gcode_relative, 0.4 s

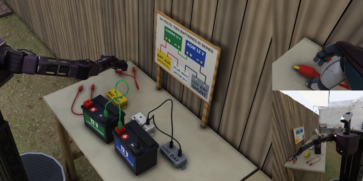R 645 -382 838, 22 22 -95, 89 -44 10, 38, tips 12 14 104, 20 65 105, 5 64 105, -8 34 55, -18 33 50. Base. Camera -838 -1191 2115, 69 32 -65, 42 -91 0

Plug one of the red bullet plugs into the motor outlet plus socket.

G91 G1 X5.3 Y5.6 Z-13.2 A-0.4 B0.2 C0.1 S37.8
